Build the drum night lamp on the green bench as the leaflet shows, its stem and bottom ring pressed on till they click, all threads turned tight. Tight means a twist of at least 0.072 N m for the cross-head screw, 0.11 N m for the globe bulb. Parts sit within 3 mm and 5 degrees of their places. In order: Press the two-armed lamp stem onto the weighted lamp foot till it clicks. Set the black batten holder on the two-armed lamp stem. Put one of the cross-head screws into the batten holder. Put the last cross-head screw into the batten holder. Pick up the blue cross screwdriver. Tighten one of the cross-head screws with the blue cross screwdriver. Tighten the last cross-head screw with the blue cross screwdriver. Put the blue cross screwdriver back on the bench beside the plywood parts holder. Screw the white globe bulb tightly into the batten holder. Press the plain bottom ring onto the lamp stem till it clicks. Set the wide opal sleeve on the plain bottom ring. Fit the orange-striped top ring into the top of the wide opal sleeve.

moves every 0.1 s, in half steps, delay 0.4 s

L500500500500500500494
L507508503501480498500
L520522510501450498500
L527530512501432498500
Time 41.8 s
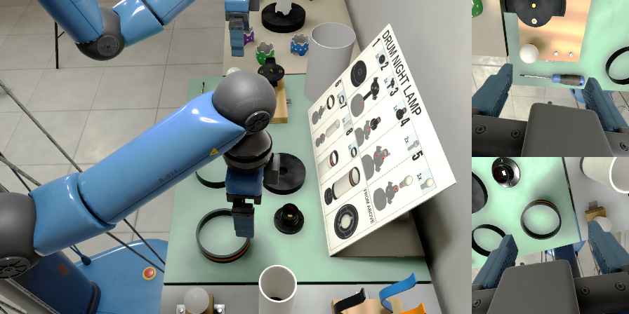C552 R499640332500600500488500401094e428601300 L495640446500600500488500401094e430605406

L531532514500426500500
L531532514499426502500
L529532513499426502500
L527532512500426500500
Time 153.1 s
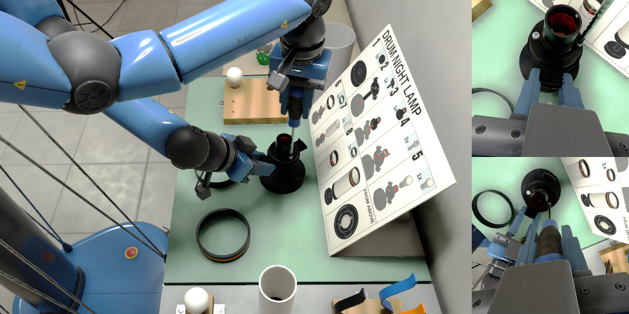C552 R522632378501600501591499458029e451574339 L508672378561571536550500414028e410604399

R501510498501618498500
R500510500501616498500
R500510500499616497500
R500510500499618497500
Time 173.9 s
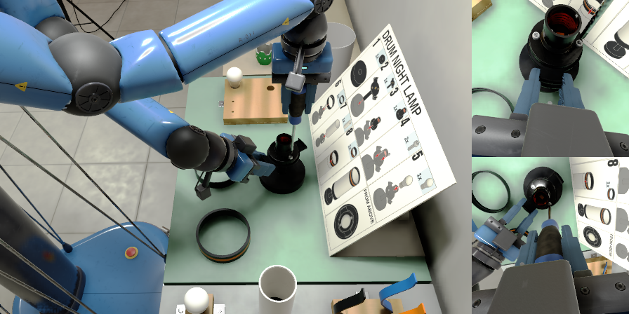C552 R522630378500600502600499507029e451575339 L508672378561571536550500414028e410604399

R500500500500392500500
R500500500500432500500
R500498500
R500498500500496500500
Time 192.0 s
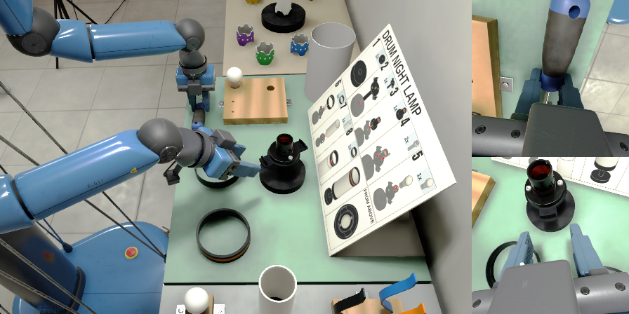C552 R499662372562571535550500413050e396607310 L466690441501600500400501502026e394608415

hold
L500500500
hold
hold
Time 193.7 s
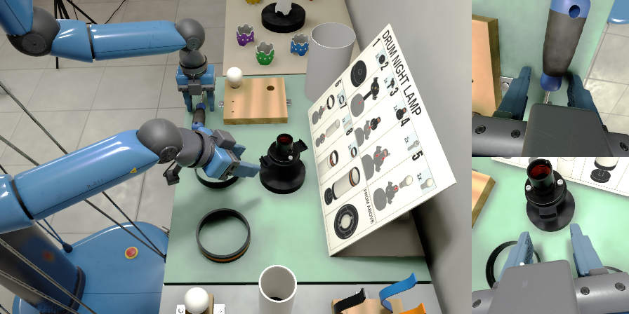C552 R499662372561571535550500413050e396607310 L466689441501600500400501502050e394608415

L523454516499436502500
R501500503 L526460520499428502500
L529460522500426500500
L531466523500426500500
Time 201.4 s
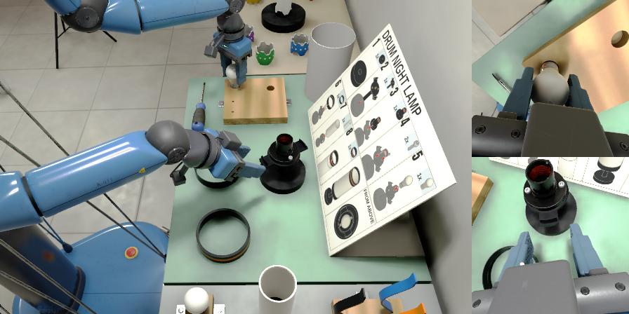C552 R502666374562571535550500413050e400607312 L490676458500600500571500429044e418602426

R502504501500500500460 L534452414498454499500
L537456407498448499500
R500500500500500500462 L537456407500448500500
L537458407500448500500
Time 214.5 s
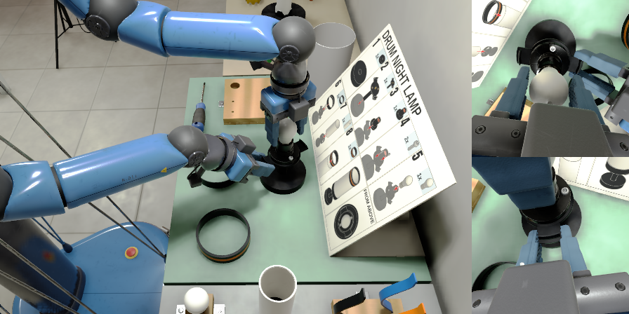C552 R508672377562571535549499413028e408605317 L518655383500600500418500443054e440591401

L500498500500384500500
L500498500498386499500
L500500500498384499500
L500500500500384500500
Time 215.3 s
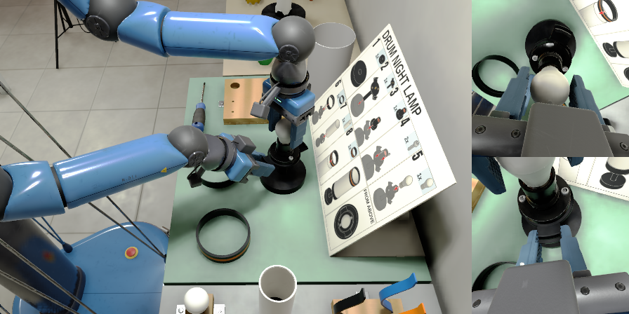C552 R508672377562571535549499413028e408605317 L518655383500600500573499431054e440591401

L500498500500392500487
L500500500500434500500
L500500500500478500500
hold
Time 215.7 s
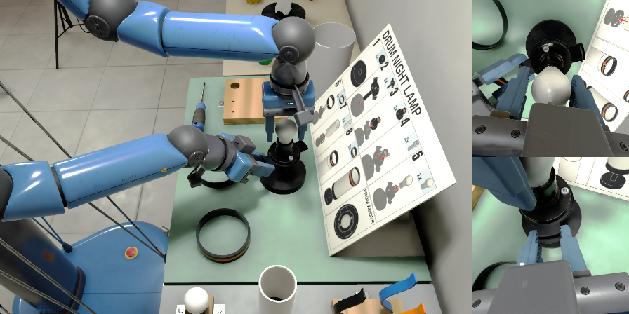C552 R508672377562571535549500413028e408605317 L518655383500600500599500513054e440591401

hold
hold
hold
hold
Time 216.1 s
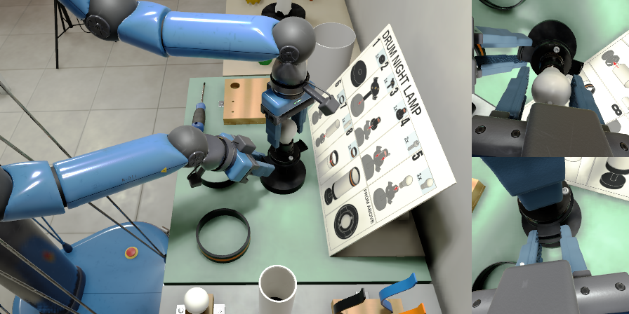C552 R508672377562571535549500413028e408605317 L518655383500600500580500560053e441591401

L498500499500546500500
L498500499500590500500
L498500499500604500500
L498500499500606500500
L498500499500606500500
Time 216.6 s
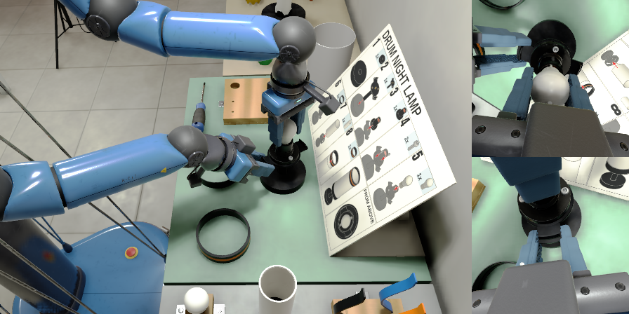C552 R508672377562571535549500413028e408605317 L518655383500600500583500556044e441591401

L500500500500606500500
L500500500500606500500
L500500500500606500500
L498500499500606500500
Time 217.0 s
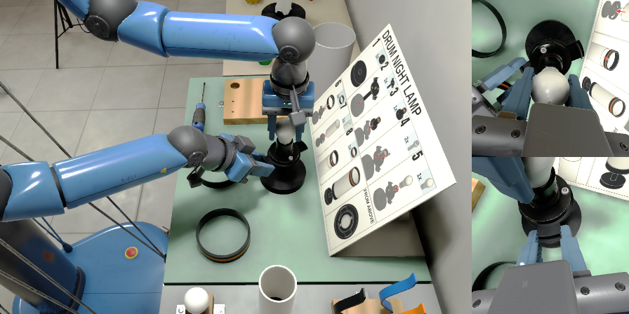C552 R508672377562571535549500413028e407605317 L518655383500600500598500480044e440591401

L498500499500606500500
L498500499500606500500
L500500500500602500500
L501500498500576500500
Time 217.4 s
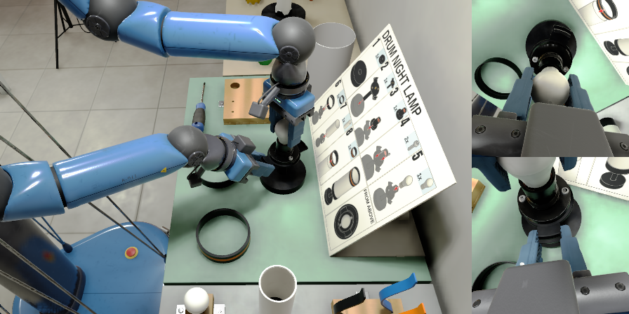C552 R508672377562571535549499413028e408605317 L518655383500600500553500415044e440591401

L499500497500550500500
L498500499500538500500
L498500499500536500500
L498500499499534502500
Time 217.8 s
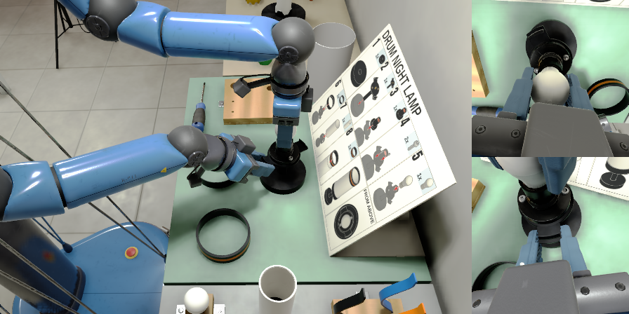C552 R508672377562571535549500413028e408605317 L518655383500600500479500402044e440591401

L498500499499534502500
L498500499500526500500
L498500499500516500500
L498500499500514500500
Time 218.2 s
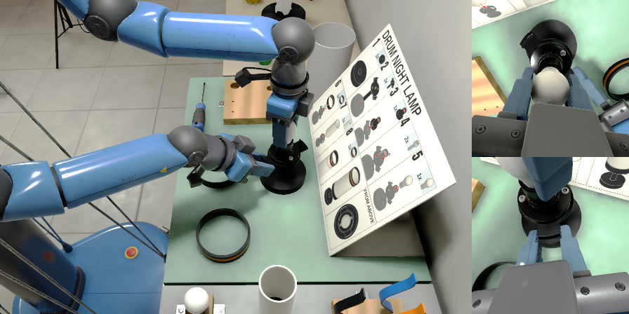C552 R508672377562571534549500413028e408605317 L518655383501600500451501413044e440591401

L498500499500514500500
R500500500500500500500 L500500500500498500500
L500500500500492500500
hold
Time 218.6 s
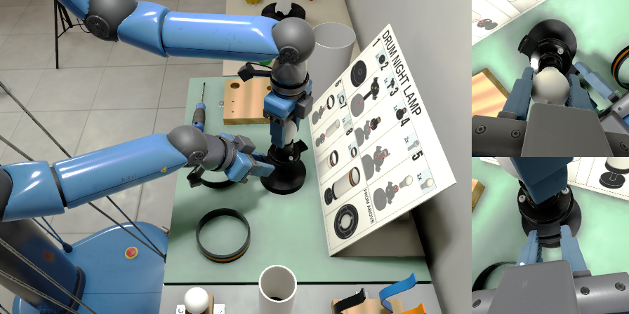C552 R508672377562571534549500413028e408605317 L518655383500600500438501422044e440591401

hold
hold
L501500498500508500500
L501500498500518500500
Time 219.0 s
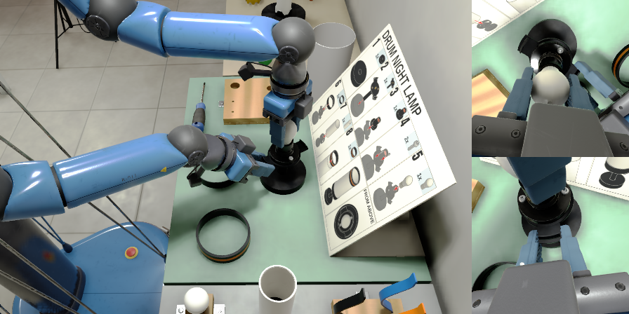C552 R508672377562571534549500413028e408605317 L518655383500600500437500422044e440591401

L498500499500520500500
L498500499500516500500
L498500499500510500500
hold
hold
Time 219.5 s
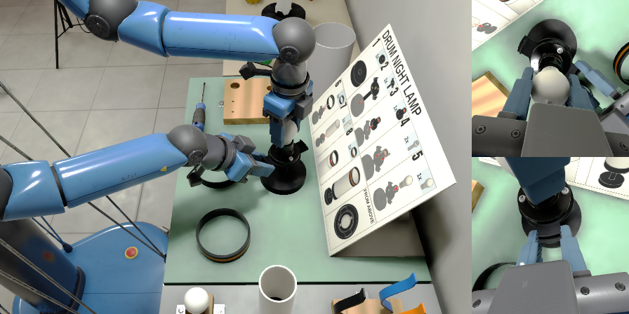C552 R508672377562571533548500412028e408605317 L518655383500600500433500426044e441591401

R500500500500498500522 L498500499500504500518
hold
hold
L500500500
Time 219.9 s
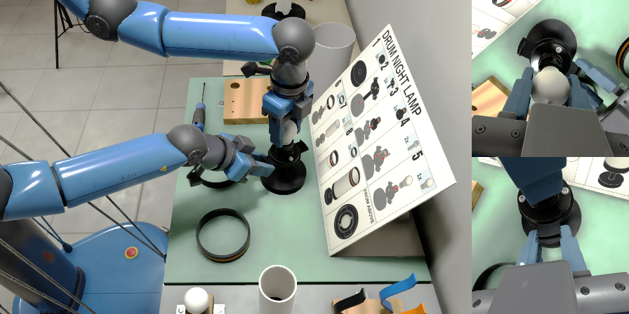C552 R508672377562571533548500412028e408605317 L518655383501600500428501430044e440591401

R499498502500498500500 L502498501500500500500
hold
R491490495 L500488500
R478474486 L498468499
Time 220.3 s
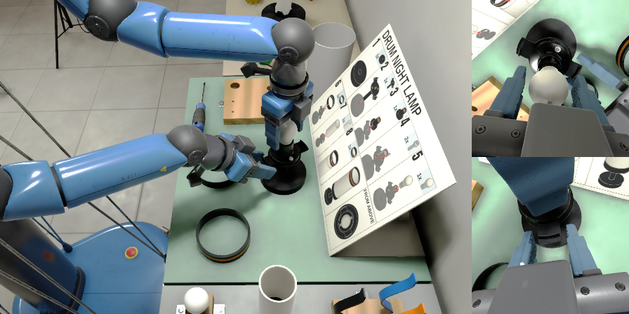C552 R508672377562571534548500412049e408605317 L518656383500600500427500431062e440591401

R467464481 L498452499
R463460481 L498448499
R479464471 L485456512499496497460
R510476455 L461472532497490494460
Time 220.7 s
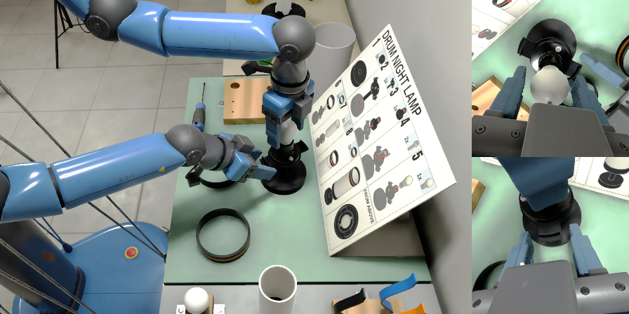C552 R507671377562571534549499413050e407605316 L518654383500600500427500431062e440591401

R538490445 L437500535495484488460
R556502439 L421530522494480486500
R558506445 L415550503492476485467
R546506454 L414556483490476484500
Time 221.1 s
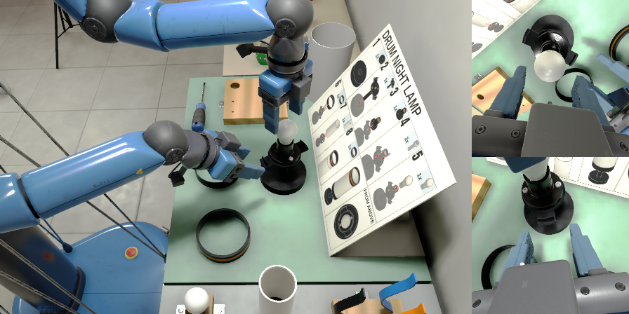C552 R502663370562571534549500413050e398607311 L516643385502600500429501430062e439592402

R529504470 L416558470490476481500
L417556468489476483500
R501498498 L417556468488476485500
L419556469488478485500
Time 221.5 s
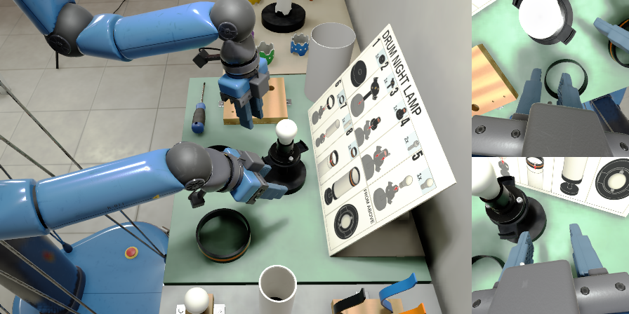C552 R513663358562571534549500413050e402607310 L499650388514599495442504419022e417603407

L428548474487482486500
L448536480489486490500
L469522486494490495500
L488510494
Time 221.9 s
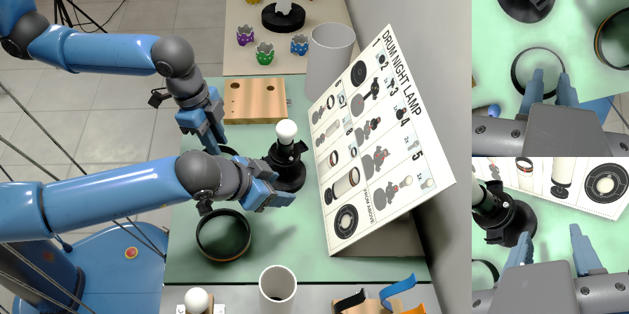C552 R515663355562571534549500413050e405606311 L480663381528596491458503409020e391608412

L498502499
hold
hold
L507524499
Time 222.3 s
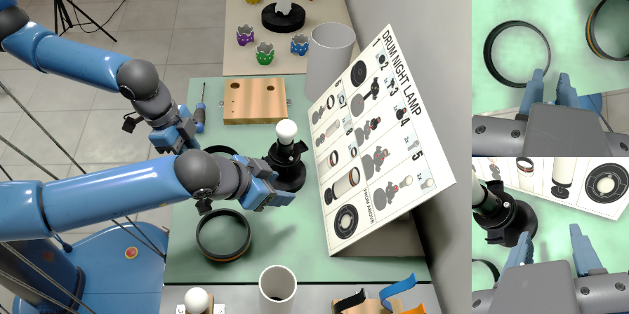C552 R515663356562571534549499413050e405606311 L470670377535593488467500405020e378607418

L515548497501502498500
L518552496
L516548495
L516540495
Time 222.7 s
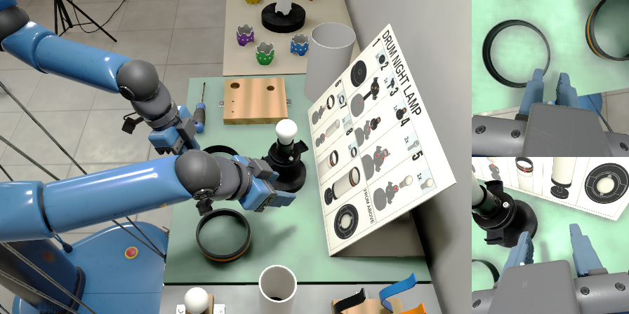C552 R515663356562571534549499413050e405606311 L470671377535593488467500406020e378607419

L513532496500500500480
L508520497
hold
hold
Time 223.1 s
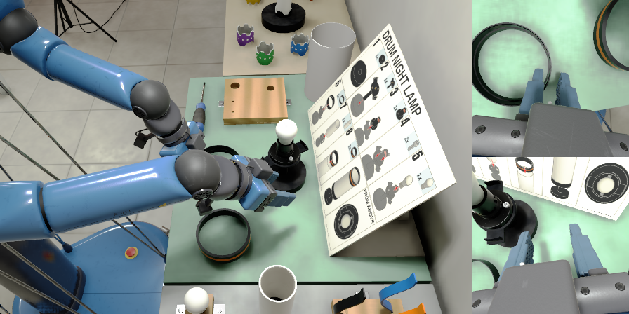C552 R515663355562571534549499413050e405606311 L474682376536593488466501406020e382607416

hold
hold
hold
hold
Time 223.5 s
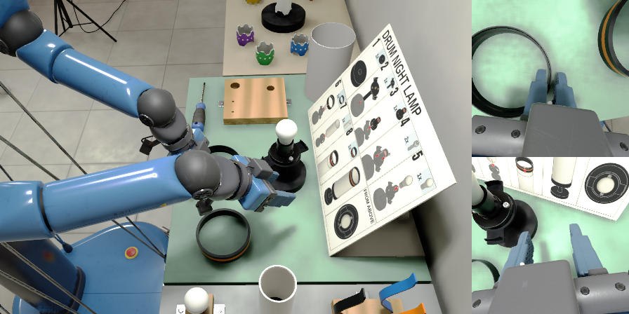C552 R515663356562571534549499413050e405606311 L476686376536593488467501406006e386608415

hold
R478498477 L500480500
R452500453 L500458500
R437500438 L500440500
R435498435 L501424498
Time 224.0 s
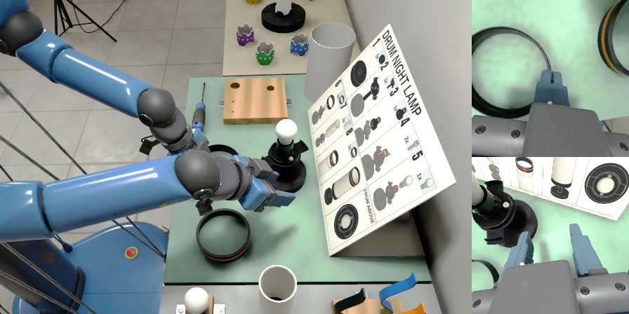C552 R515663355562571534549499413050e405606311 L476686376536593488466501406002e385608415

R444500446 L506408497
R461502462 L513400498
R483502480 L522398498
L532400494
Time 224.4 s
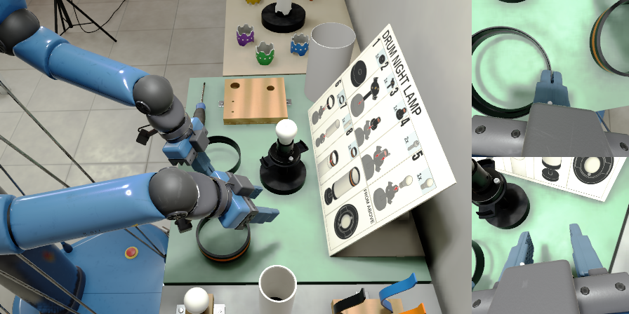C552 R505663345562571534549500413050e394608307 L476676376536593488466500406002e384608416

R502500501 L545406492
L555414490
L553432489
R498500499 L543452491
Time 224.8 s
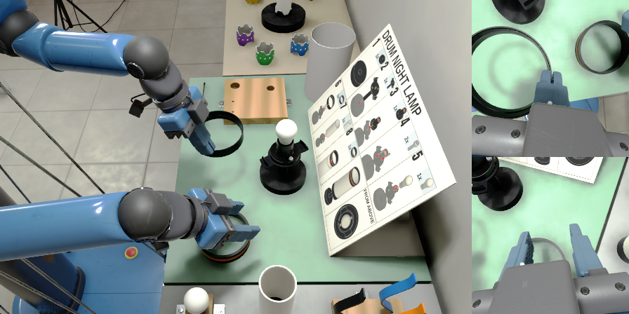C552 R498663338562571534549500413050e384608304 L479653375536593488466501406002e385608415

L525476495
L507492499
hold
hold
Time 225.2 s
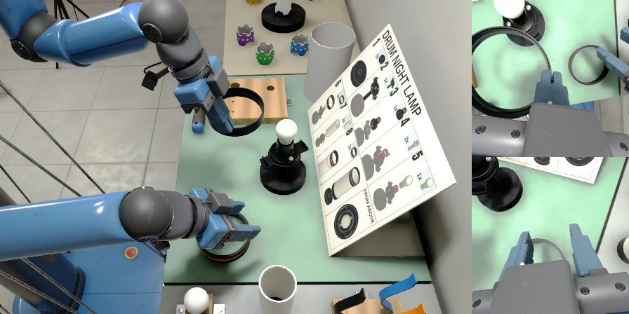C552 R498663338562571534549500413050e384608305 L490636373536593488466501406002e398607410

L534500495498502499500
L571502489
L590508488497500501500
L591518489
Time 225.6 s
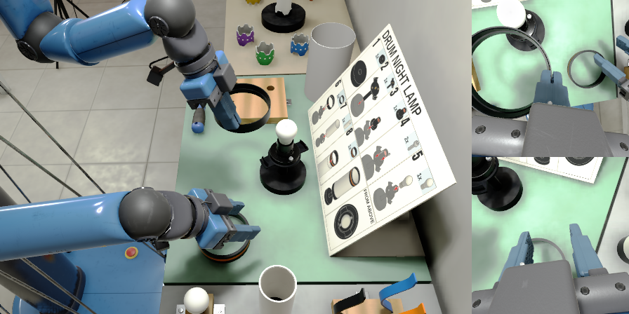C552 R498663338562571534549499413050e384608304 L492634372536593488466501406002e402607408

L565540493498500499500
L533564497
L510578498
L500580500
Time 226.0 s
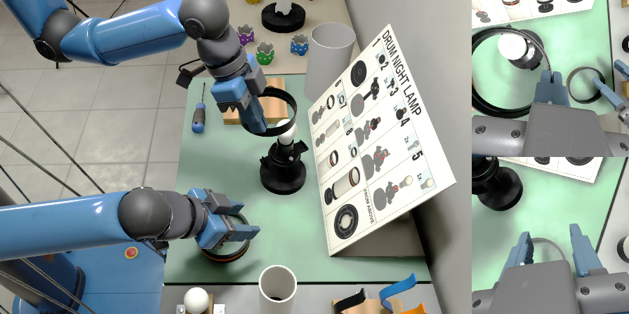C552 R498663338562571534549499413050e384608304 L507636370535593486466499406002e412604405

L496572500
L497556501
L500532500
hold
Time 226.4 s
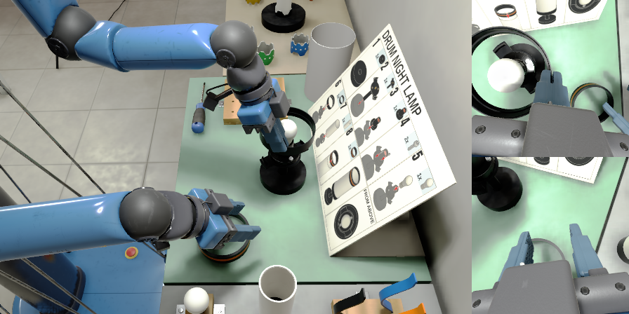C552 R498663338562571534549499413050e384608304 L515650369535592485466498406002e419602403

hold
hold
L497498501
hold
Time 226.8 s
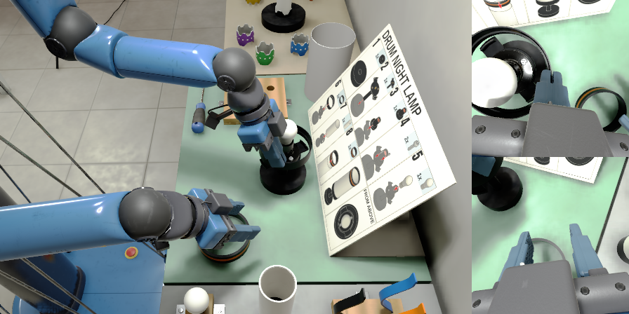C552 R498663338562571534549500413050e384608304 L515661369536592485466498406002e418602403

L500502500
L500506500
L500508500
L500508500
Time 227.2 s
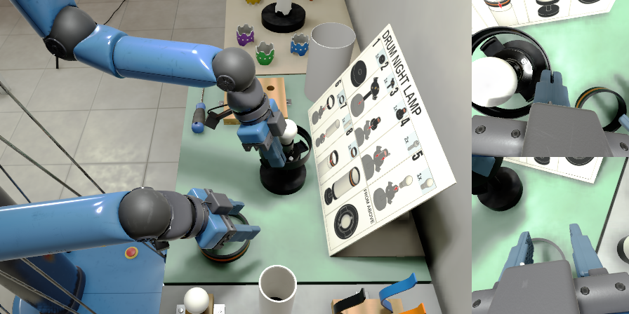C552 R498663338562571534549499413050e384608304 L514660369536592485466498406002e418603403

L500508500
L500508500
L500508500
L500508500
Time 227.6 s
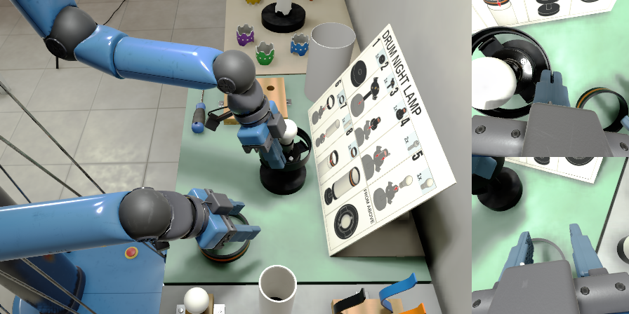C552 R498663338562571534549500413050e384608304 L514662369535592485466498406002e418602403

L500506500
hold
hold
L498502499500500500514
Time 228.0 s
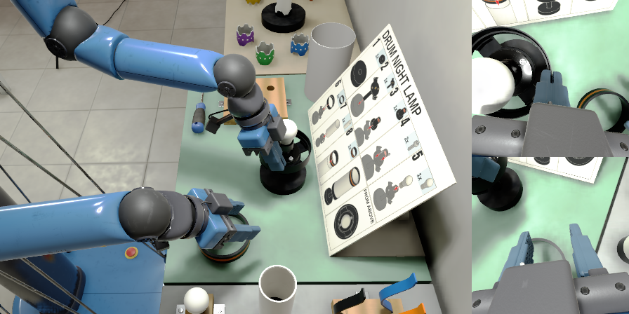C552 R498663338562571534549499413050e384608304 L514664369536592485466498406002e418602403

hold
hold
hold
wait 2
L500492500
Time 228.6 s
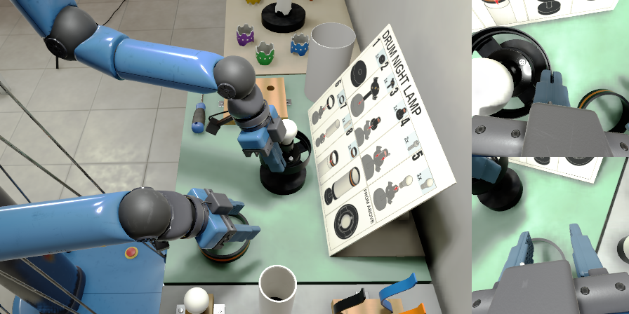C552 R498663338562571534549499413050e384608304 L515665369536592486466499406002e418602403

L499466502
L496438503
L496424503
L497424501
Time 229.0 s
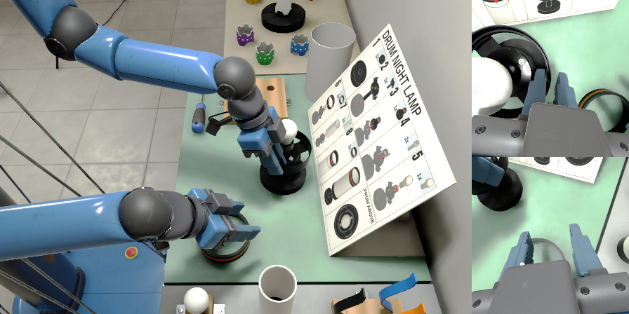C552 R498663338562571534549499413050e384608304 L514665369536592486466498406016e418602403

L497426501
L498430504502502501540
L502450513506512505540
L506472523512522511540
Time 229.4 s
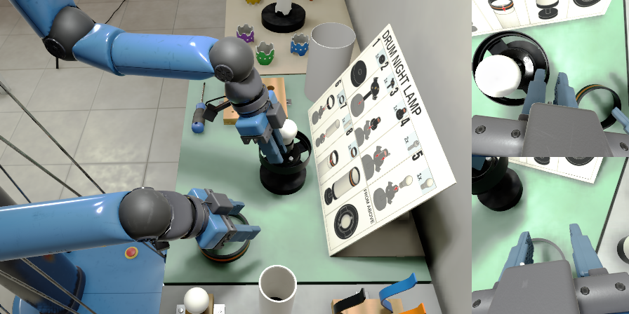C552 R498663338562571534549499413050e384608304 L514653369536592485466498406016e417603404

L507490526518532514540
L508498524519540515540
L507500526519542516540
L506500528518544518539
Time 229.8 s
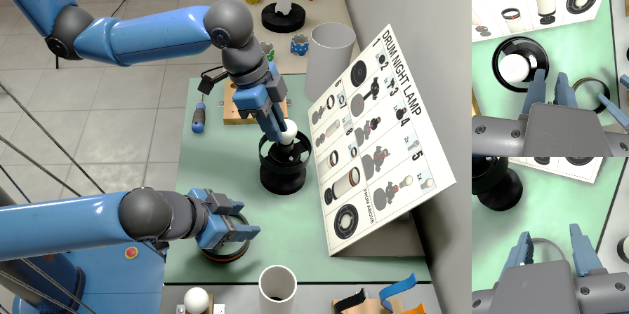C552 R498663338562571534549499413050e384608304 L514639371534593486462500408016e420602403

L506502528515544519500
L507502526512542520500
L507508526511536517500
L508518524509530514500
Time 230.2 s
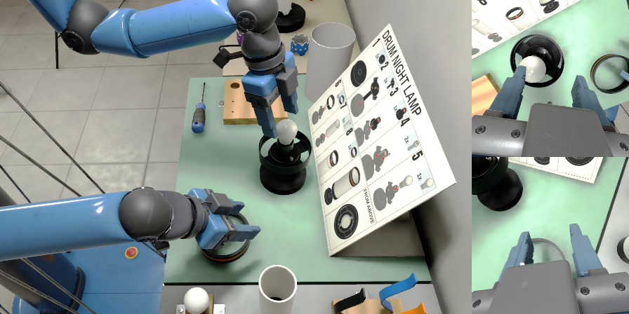C552 R498663338562571534549499413050e384608304 L515637377520598492437506422069e428598402

L503540515504516509500
L502562505501504503500
L500574500
L498574499
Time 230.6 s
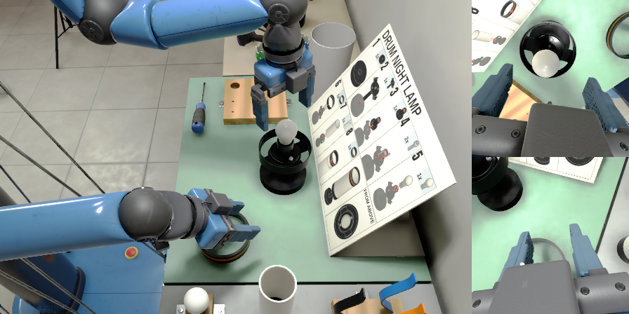C552 R498663338562571534549499413050e384608304 L517639383504600498415502447094e438593402

L498560499
L500542500
L500520500
L500506500
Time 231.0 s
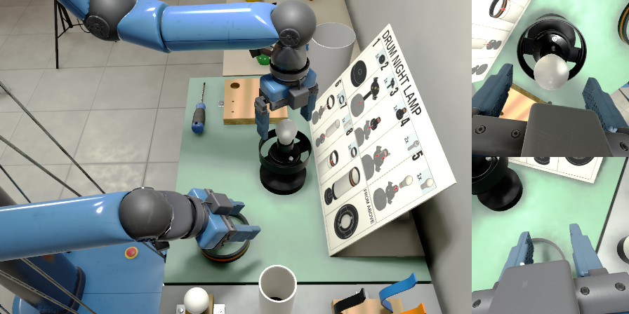C552 R498663338562571534549499413050e384608304 L518651385500600500412500453094e440592402

hold
hold
hold
L500502500
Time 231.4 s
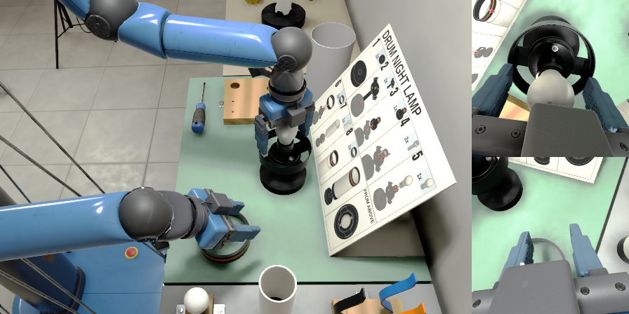C552 R498663338562571534549499413050e384608304 L517661385500600500412500453094e440591402

L501506498
L501508498
L498510499
L497510501
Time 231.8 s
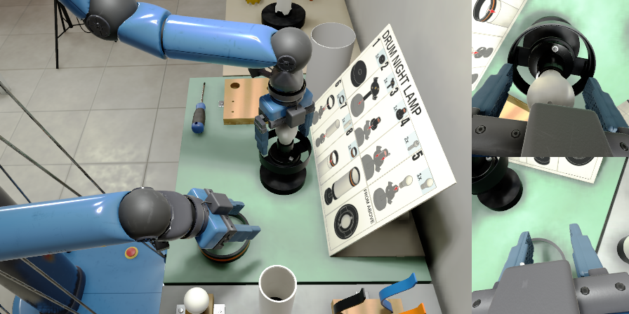C552 R498663338562571534549499413050e384608304 L518661385500600500412500453094e440591402

L497510501
L495512502
L495516502
L495520502
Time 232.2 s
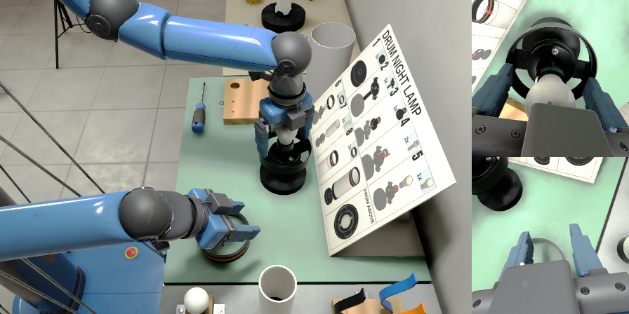C552 R498663338562571534549499413050e384608304 L518663384500600500412500453094e441591402

L492524503
L492526503
L490530502
L487532502
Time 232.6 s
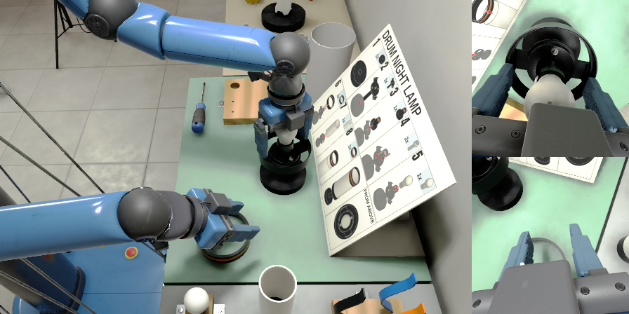C552 R497663338562571534549499413050e384608304 L517663384501600500412501453094e440591402

L487536502
L487540504
L485544503
L504504500500500500500
